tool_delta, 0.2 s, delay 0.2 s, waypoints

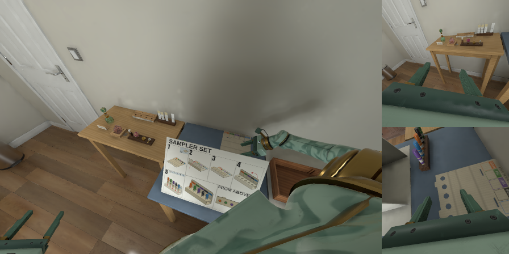R 302 622 435, -66 72 22, 35 3 94, 70. L -485 508 92, -19 28 94, 91 42 5, 72. Base. Head -28 45. Camera 697, 0 71 71, 100 0 0

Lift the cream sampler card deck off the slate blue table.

R498479537500501497457 L499500501500500500464 B500500501 E500500
